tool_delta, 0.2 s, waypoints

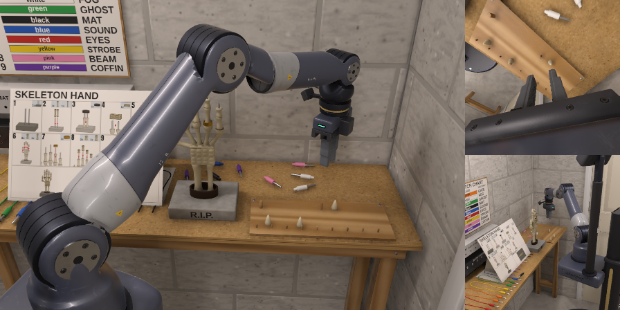R 223 515 875, -1 100 -1, 60 1 80, 25. Base. Camera 674, 0 50 87, 100 1 0

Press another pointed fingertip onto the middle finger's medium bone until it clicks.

R480513547500500502500 B500500500
